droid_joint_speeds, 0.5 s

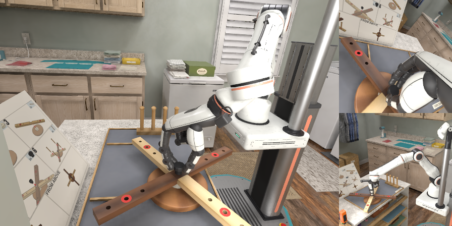R joints -53 33 82 -64 85 84, 547 426 97, 1 1 -100, 77 -64 0, 22, tips 23 44 176, 34 86 178, 8 89 177, -15 61 80, -31 60 72. Torso joints 483. Camera 671 879 448, -17 -91 -39, -98 16 6

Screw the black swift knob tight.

[0.07, 0.54, -0.90, -0.25, 1.31, 0.14, 0.94, -0.003, -0.001, -0.002, 0.000, 0.000, 0.000, 0.001, 0.002, 0.001, 0.000, 0.000, 0.000, 0.000, 0.000, 0.000, 0.000]
